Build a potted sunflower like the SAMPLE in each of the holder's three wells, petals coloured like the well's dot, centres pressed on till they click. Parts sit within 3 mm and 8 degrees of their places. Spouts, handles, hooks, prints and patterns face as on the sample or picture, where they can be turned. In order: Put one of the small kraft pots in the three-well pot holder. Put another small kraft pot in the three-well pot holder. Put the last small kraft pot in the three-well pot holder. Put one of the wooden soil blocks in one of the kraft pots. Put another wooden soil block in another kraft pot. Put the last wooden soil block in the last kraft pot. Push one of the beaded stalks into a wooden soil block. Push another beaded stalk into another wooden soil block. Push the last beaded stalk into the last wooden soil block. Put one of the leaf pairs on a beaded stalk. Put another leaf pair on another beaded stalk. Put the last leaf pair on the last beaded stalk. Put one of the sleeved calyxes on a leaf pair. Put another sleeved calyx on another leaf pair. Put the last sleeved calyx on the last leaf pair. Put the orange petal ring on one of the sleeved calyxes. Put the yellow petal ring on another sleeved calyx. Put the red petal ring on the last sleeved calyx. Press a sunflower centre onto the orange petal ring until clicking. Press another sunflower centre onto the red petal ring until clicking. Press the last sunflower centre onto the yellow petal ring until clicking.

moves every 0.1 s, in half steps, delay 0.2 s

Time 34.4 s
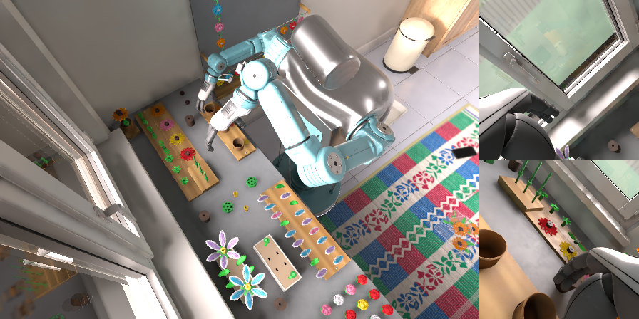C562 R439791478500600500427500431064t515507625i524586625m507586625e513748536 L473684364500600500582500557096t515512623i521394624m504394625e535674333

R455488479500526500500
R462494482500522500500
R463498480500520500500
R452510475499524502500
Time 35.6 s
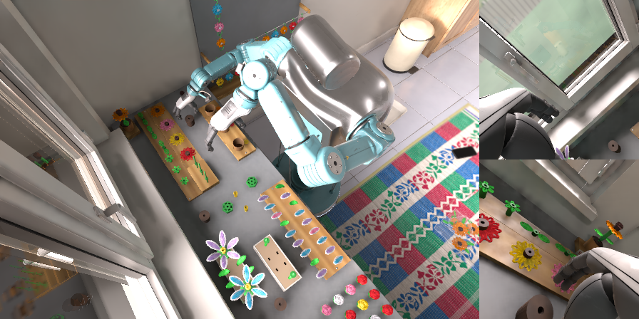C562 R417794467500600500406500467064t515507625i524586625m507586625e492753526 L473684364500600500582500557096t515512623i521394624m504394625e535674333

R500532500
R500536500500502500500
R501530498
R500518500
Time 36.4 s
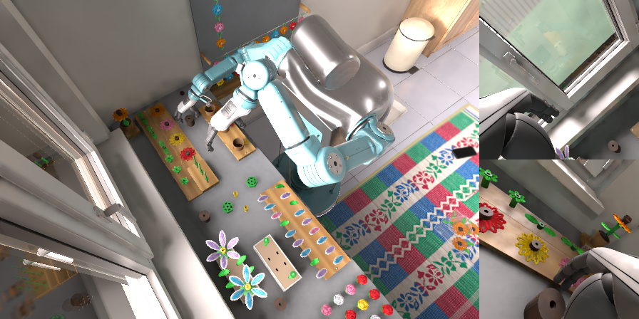C562 R417802467500600500406500467064t515507625i524586625m507586625e494756524 L473684364500600500582500557096t515512623i521394624m504394625e535674333

hold
Rt500505500i500495500m500495500
Rt500504500i500495500m500495500
Rt500504500i500495500m500495500
Rt500504500i500495500m500495500
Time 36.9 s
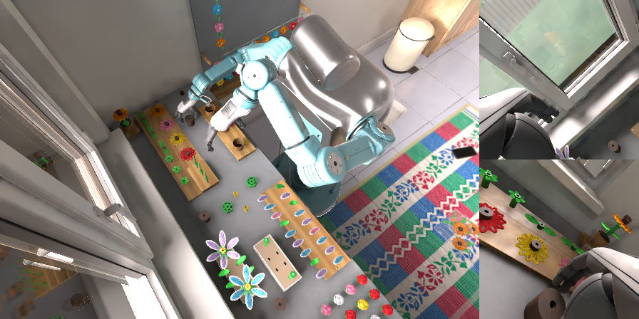C562 R417802467500600500406500467052t515513625i524580625m507580625e494756524 L473684364500600500582500557096t515512623i521394624m504394625e535674333

Rt500504500i500495500m500495500
Rt500504500i500495500m500495500
Rt500504500i500495500m500495500
Rt500501500i500495500m500499500
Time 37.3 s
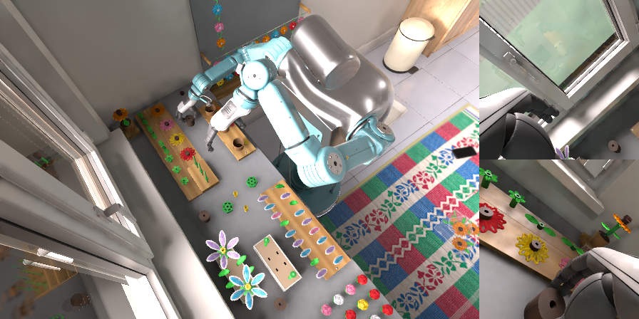C562 R417802467500600500406500467041t515517625i524574625m507574626e494756524 L473684364500600500582500557096t515512623i521394624m504394625e535674333

Rt500502500i500499500m500499500
Rt500508499i500498500m499497499
Rt501513498i499496499m499494498
Rt501510498i499496499m500495498
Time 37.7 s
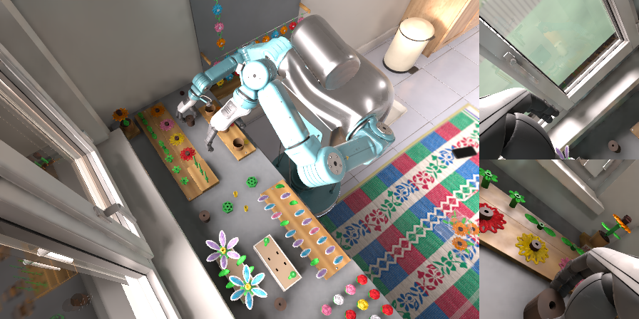C562 R417802467500600500406500467039t515518625i524572626m507572626e494756524 L473684364500600500582500557096t515512623i521394624m504394625e535674333

R500490500t501511498i499494498m500494498
R500472500i499494499m500494499
R506450502499494502500
R514436508500484500500
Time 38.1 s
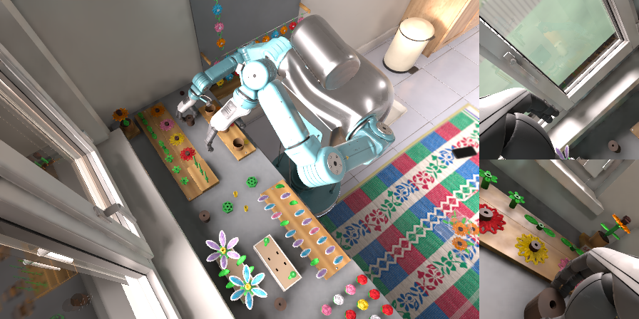C562 R417799467500600500406500467037t515519624i524572625m506571625e493755524 L473684364500600500582500557096t515512623i521394624m504394625e535674333

R529434514500474500500t500512498i500494499
R546440524500466500500i500493499m500494498
R554454527500466500500t501514498m500493498
R546470524500472500500
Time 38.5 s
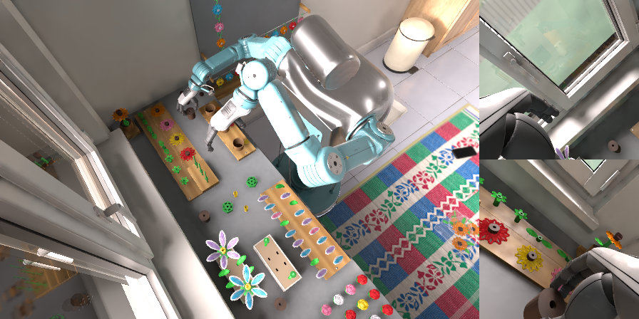C562 R423786470499600500413499451037t515519624i524571625m506571626e496747532 L473684364500600500582500557096t515512623i521394624m504394625e535674333

R537482520501478498500t501515497i499493498
R535486519501480498500
R544492523500476500500
R559504530500472500500
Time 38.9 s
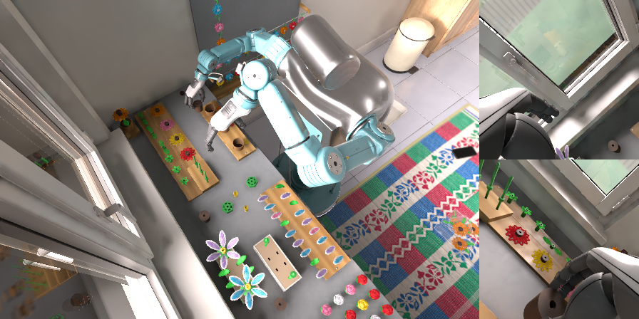C562 R432781474499600500423500436037t515519624i524571625m506571625e504745536 L473684364500600500582500557096t515512623i521394624m504394625e535674332

R555518528501476498500
R535532519501486498500
R516532509
R504518502
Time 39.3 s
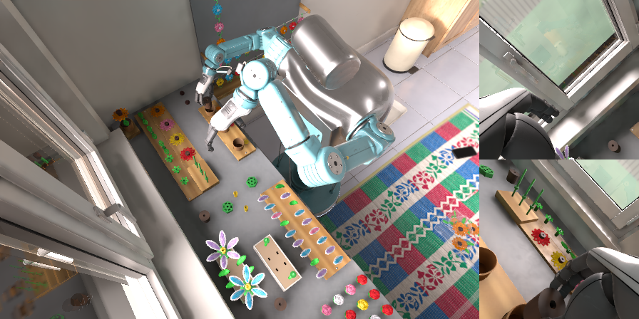C562 R442784480500600500434500425037t515519624i524571625m506571625e516746537 L473684364500600500582500557096t515512623i521394624m504394625e535674333

hold
hold
hold
R500504500
R500510500
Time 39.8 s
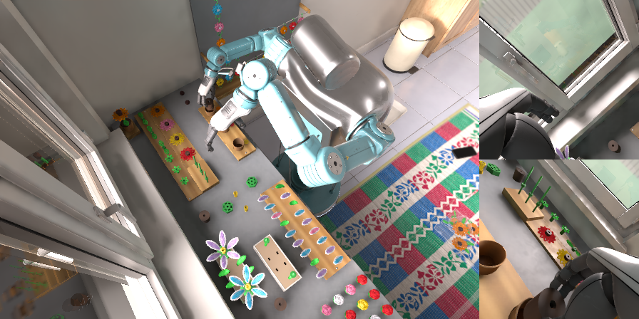C562 R443787480500600500434500424037t515519624i524571625m506571625e517746537 L473684364500600500582500557096t515512623i521394624m504394625e535674333

R500520500
R500528500
R500534500
R500536500
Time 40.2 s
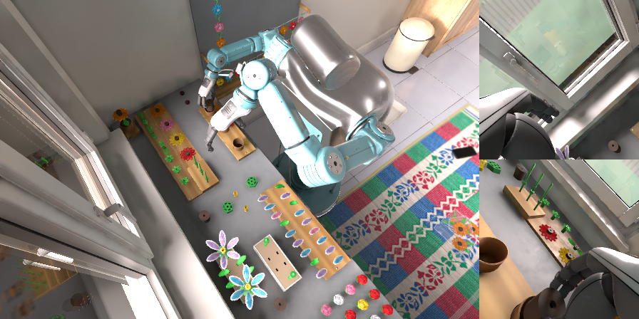C562 R443791480500600500434500425037t515519624i524571625m506571625e518747537 L473684364500600500582500557096t515512623i521394624m504394625e535674333

R500534500
R500526500
R500514500
hold
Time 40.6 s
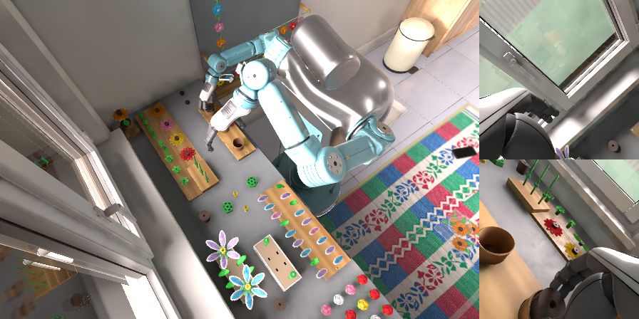C562 R443797480500600500434500424037t515519624i524571625m506571625e518749536 L473684364500600500582500557096t515512623i521394624m504394625e535674333

hold
Rt502511498i499494499m500494498
R500498500t500504500i500498500m500498500
Rt500499500i500501500m500501500
Ri500501500m500502500
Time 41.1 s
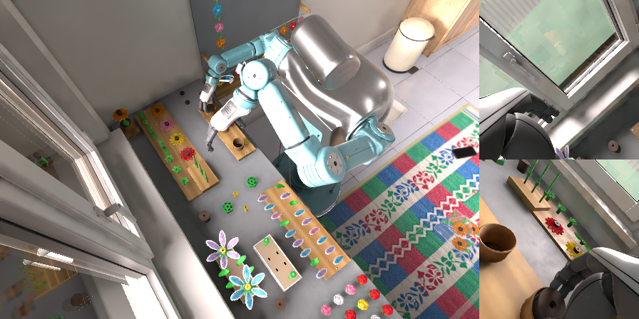C562 R443798480500600500434500424037t515519624i524571625m506571625e519749535 L473684364500600500582500557096t515512623i521394624m504394625e535674333

Rt500499500i500502500m500502500
Rt500498500i500503500m500502500
Rt500495500i500506500m500506500
Ri500506500m500507500
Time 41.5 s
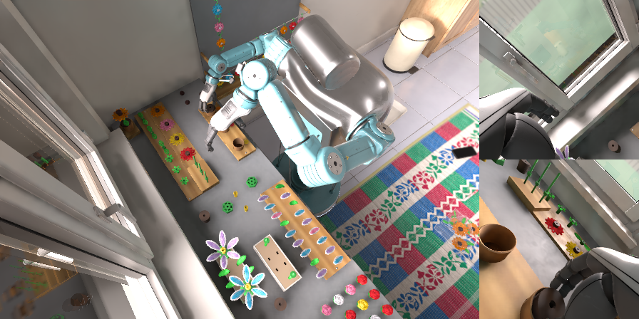C562 R443798480500600500434500424042t515517625i524574625m506574626e519749535 L473684364500600500582500557096t515512623i521394624m504394625e535674333

Rt500498500
Ri499502500
R500498500t500499500i499502500m500501500
R500492500t500494500i500506500m500506500
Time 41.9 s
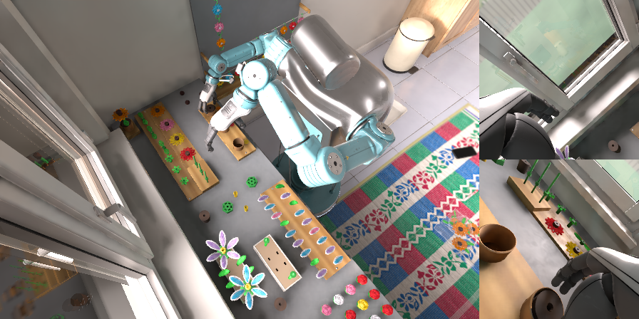C562 R443798480500600500434500424052t515513625i524580625m506581626e518749535 L473684364500600500582500557096t515512623i521394624m504394625e535674333

R500482496i500506500
R500458480500498500500
R500438459
R500438433500496500500
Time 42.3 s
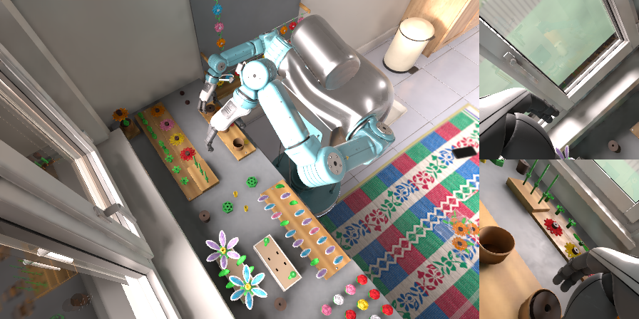C562 R443795479500600500435500424062t515508625i524585625m506586626e517748536 L473684364500600500582500557096t515512623i521394624m504394625e535674333

R499450410
R499462400498496499500
R499468395498496499500
R499472395500494500500
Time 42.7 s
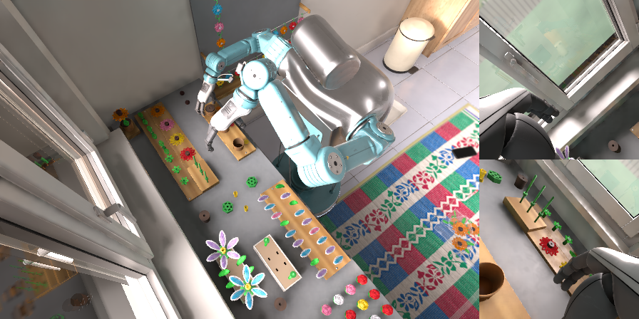C562 R442783464500600500436500423064t515507625i524586625m506586626e502746535 L473684364500600500582500557096t515512623i521394624m504394625e535674333

R499474395500494500500
R499478404498496499500e403472452
R498482412498496499500e426504440
R498482412498494499500
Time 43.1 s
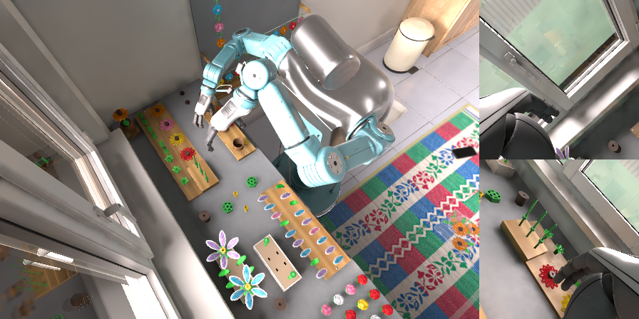C562 R442777442500600501439501421064t515507625i524586625m506586626e480740527 L473684364500600500582500557096t515512623i521394624m504394625e535674333

R498478402498494499500
R500476393498494499500
R500474392497492501500
R500474393497492501500
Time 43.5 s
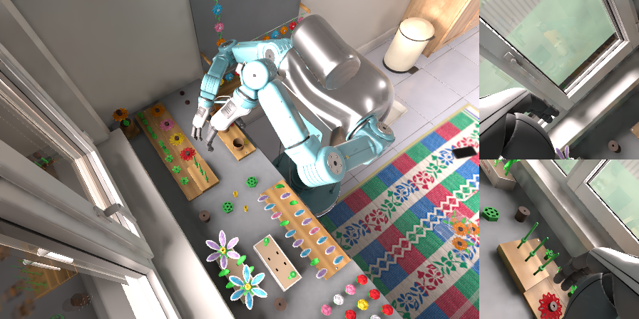C562 R442773422500600501442501419064t515507625i524586625m506586626e468750506 L473684365500600500582500557096t515512623i521394624m504394625e535674333

R499476395500494500500
R500476393500494500500
R500476393497494501500
R499476395497494501500
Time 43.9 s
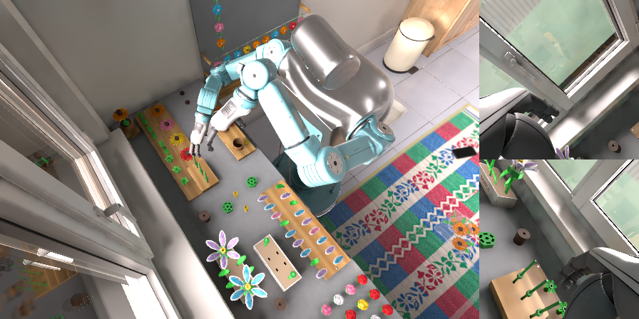C562 R442767399500600501446501416064t515507625i524586625m506586626e461753481 L473684364500600500582500557096t515512623i521394624m504394625e535674333

R501476396497494501500
R501476396500494500500
R499478395500494500500
R499484395497494501500
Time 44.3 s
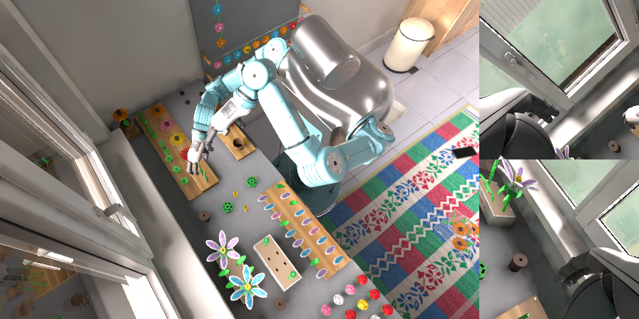C562 R442762377500600500450500413064t515507625i524586625m506586626e459749458 L473684364500600500582500557096t515512623i521394624m504394625e535674333

R500492393497494501500
R497514399
R498542408497496501500
R498570432497496501500
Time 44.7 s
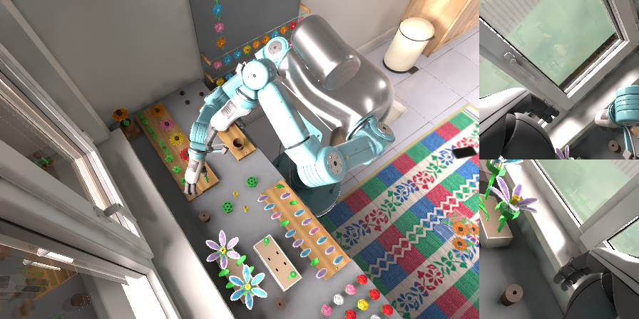C562 R442759354500600501454501411064t515507625i524586625m506587626e462741439 L473684365500600500582500557096t515512623i521394624m504394625e535674333

R499592461
R500604485498498499500
R499608497
R499596502
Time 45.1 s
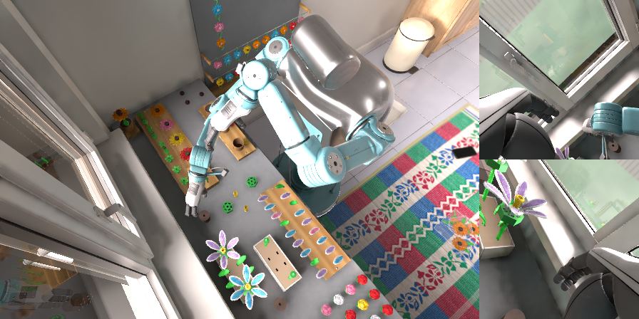C562 R442775342500600501456500410064t515507625i524586625m506587626e468744432 L473684364500600500582500557096t515512623i521394624m504394625e535674333

R499574502
R500546500
R500520500
hold
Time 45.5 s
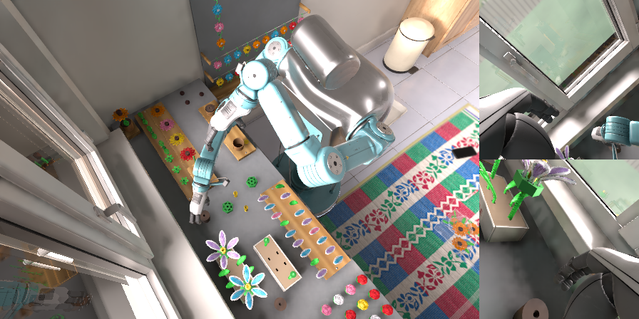C562 R442793341500600500457500410064t515507625i524586625m506587626e471750433 L473684364500600500582500557096t515512623i521394624m504394625e535674333

R499500502
hold
R500508500
R498524499
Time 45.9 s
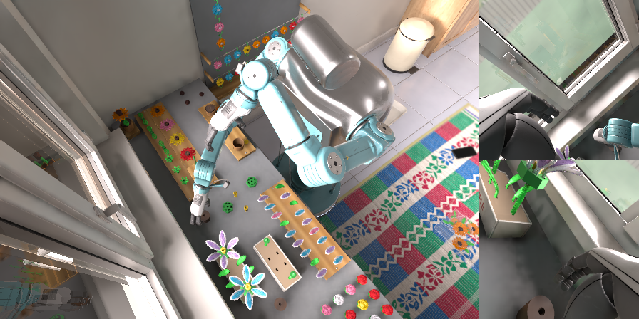C562 R442794342500600500457500410064t515507625i524586625m506587626e472750433 L473684364500600500582500557096t515512623i521394624m504394625e535674333

R498534499
R500536500
R500526500
R500512500
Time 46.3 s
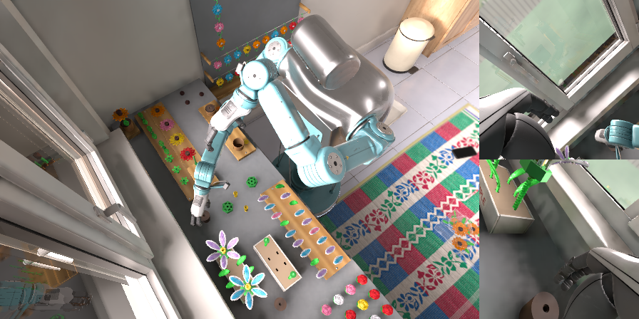C562 R441799341500600500457500410064t515507625i524586625m506587626e473751433 L473684364500600500582500557096t515512623i521394624m504394625e535674333

hold
hold
R500500500t500503500i500497500m500497500
Rt500505500i500495500m500495500
Ri500495500m500495500
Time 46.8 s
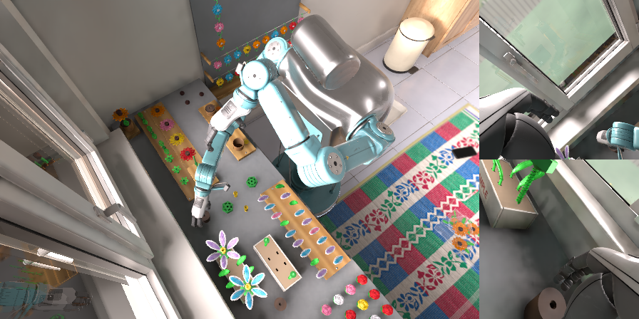C562 R441802341500600500457500410063t515508625i524586625m506586626e474752433 L473684364500600500582500557096t515512623i521394624m504394625e535674333

Rt500504500i500495500m500495500
Rt500504500i500495500m500494500
Ri500495500m500494500
Rt500504500i500495500m500494500
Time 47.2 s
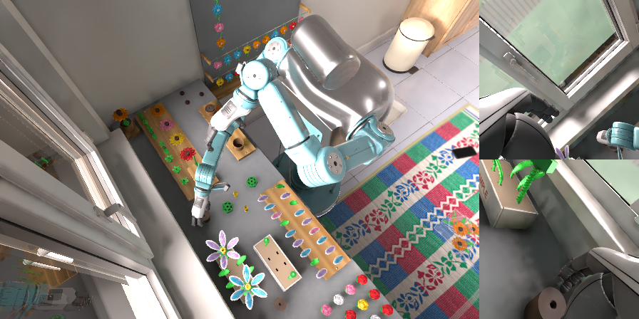C562 R441802341500600500457500410051t515513625i524579625m506579626e474752433 L473684364500600500582500557096t515512623i521394624m504394625e535674333

Rt500504500i500495500m500494500
Rt500504500i500495500m500494500
Rt500505500i500495500m500494500
Rt500500499i500495500m500499499
